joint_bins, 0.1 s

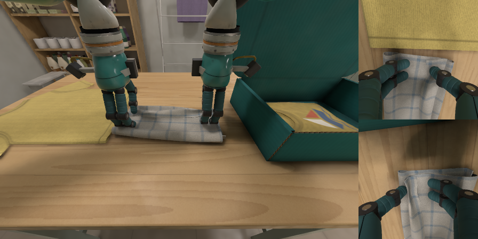R joints 87 42 -81 101 -101 78 80, 447 -72 19, 5 -1 -100, -100 4 -5, 33, tips 0 -27 146, 12 23 146, -12 24 146. L joints 76 50 -71 107 -106 84 73, 436 126 19, 4 0 -100, 100 0 4, 33, tips 0 27 145, 12 -22 146, -12 -24 146. Torso joints 470. Base. Head 0 40. Camera 192 0 210, 77 0 -64, 0 -100 0

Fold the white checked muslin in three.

128 127 128 126 129 128 126 162 128 130 128 128 131 127 128 130 127 128 128 128 127 128 128 127 185 128 132 127 128 124 127 128 124 127 128 128 128 128 128 128
